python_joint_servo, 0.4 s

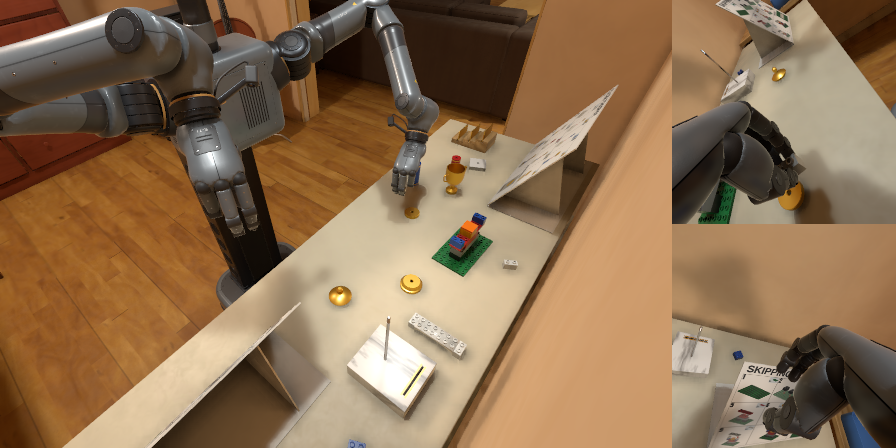R joints 117 91 -89 111 -94 85 -113, 513 -225 1166, 1 0 -100, 91 -40 1, 44, tips 17 17 123, 26 77 124, 6 77 125, -13 40 66. L joints 65 105 -90 125 130 -32 -62, 426 297 848, 1 -4 -100, -39 92 -4, 9, tips 17 -34 123, 25 -60 124, 6 -59 124, -13 -42 57. Torso joints 619. Base. Camera 903 -375 1512, -54 46 -70, 69 72 -6
right.servo_j([2.039, 1.580, -1.550, 1.940, -1.638, 1.490, -1.968])
right.gripper.move(0.044)
right.move_thumb(0.017, 0.017, 0.123)
right.move_index(0.026, 0.077, 0.124)
right.move_middle(0.006, 0.077, 0.125)
right.move_ring(-0.013, 0.040, 0.066)
left.servo_j([1.141, 1.826, -1.571, 2.186, 2.265, -0.566, -1.089])
left.gripper.move(0.009)
left.move_thumb(0.017, -0.034, 0.123)
left.move_index(0.025, -0.060, 0.124)
left.move_middle(0.006, -0.059, 0.124)
left.move_ring(-0.013, -0.042, 0.057)
torso.move(0.619)
base.move(0.000, 0.000, 0.000)

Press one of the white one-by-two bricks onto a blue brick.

right.servo_j([2.041, 1.578, -1.549, 1.937, -1.636, 1.492, -1.970])
right.move_thumb(0.017, 0.016, 0.123)
right.move_index(0.027, 0.077, 0.124)
right.move_middle(0.006, 0.078, 0.124)
right.move_ring(-0.013, 0.041, 0.066)
left.servo_j([1.317, 1.533, -1.561, 1.849, 2.355, -0.797, -1.150])
left.gripper.move(0.000)
left.move_thumb(0.022, -0.068, 0.106)
left.move_index(0.024, -0.042, 0.117)
left.move_middle(0.006, -0.041, 0.115)
left.move_ring(-0.013, -0.041, 0.058)
torso.move(0.618)
